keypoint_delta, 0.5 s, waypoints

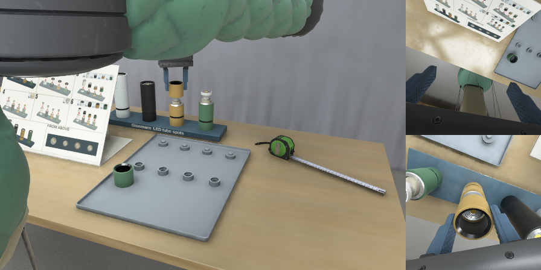R -87 349 1127, 0 100 0, -97 0 -24, 51. L -441 30 852, 0 100 0, 99 0 -16, 110. Camera 511, 1 43 90, 100 -1 0

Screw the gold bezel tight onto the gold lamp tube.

R500529500490499498511499503 L500500500500500500500500500
